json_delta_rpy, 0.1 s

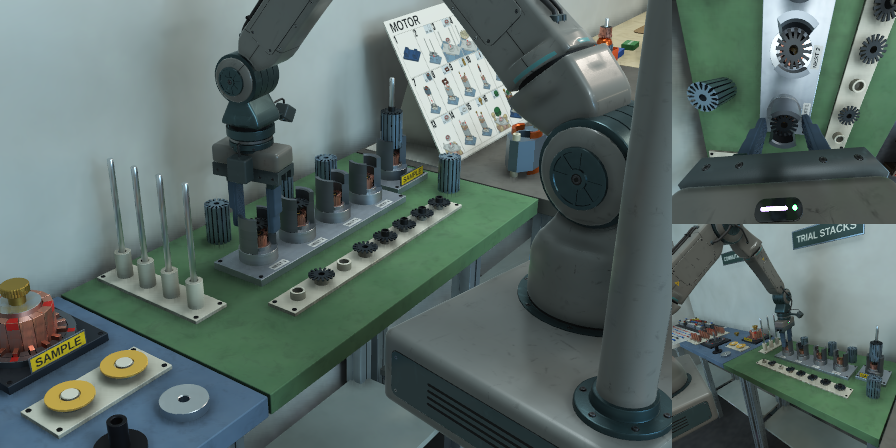R 581 91 855, 0 -1 -100, -92 -39 0, 50. Camera -407 765 1407, 69 -58 -43, -65 -76 -1

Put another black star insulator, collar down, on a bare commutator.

{"arm": {"position": {"x": 0.0, "y": 0.0, "z": 3.4}}}
